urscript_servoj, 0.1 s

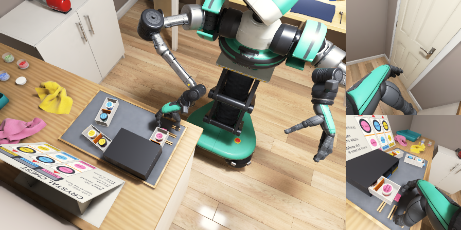R joints 116 39 -120 113 66 -92 165, 514 -193 60, 35 10 -93, 12 -99 -6, 66, tips 15 6 125, 23 87 125, 7 87 125, -10 40 66, -22 39 59. L joints 71 73 -36 133 54 -97 134, 498 280 293, 66 -37 -65, -36 -92 17, 96, tips 15 12 123, 21 -106 124, 4 -106 125, -13 -107 122, -28 -104 102. Torso joints 233. Base. Camera 963 56 976, -47 -24 -85, -45 89 0
servoj([2.0195, 0.6805, -2.0881, 1.9725, 1.1440, -1.6114, 2.8864]) # right
rq_move(81) # right
set_thumb([0.015, 0.006, 0.125]) # right
set_index([0.023, 0.087, 0.125]) # right
set_middle([0.007, 0.087, 0.125]) # right
set_ring([-0.010, 0.040, 0.066]) # right
set_little([-0.022, 0.039, 0.059]) # right
servoj([1.2403, 1.2791, -0.6235, 2.3195, 0.9404, -1.6972, 2.3309]) # left
rq_move(0) # left
set_thumb([0.015, 0.012, 0.123]) # left
set_index([0.021, -0.106, 0.124]) # left
set_middle([0.004, -0.106, 0.125]) # left
set_ring([-0.013, -0.107, 0.122]) # left
set_little([-0.028, -0.104, 0.102]) # left
set_torso([0.233])
set_base([0.000, 0.000, 0.0000])

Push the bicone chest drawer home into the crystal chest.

servoj([1.9854, 0.6450, -2.0645, 1.9335, 1.1469, -1.6194, 2.8855]) # right
rq_move(80) # right
set_little([-0.021, 0.039, 0.060]) # right
servoj([1.2260, 1.2811, -0.6256, 2.3235, 0.9317, -1.6897, 2.3364]) # left
set_torso([0.238])
set_base([0.000, 0.000, -0.0002])
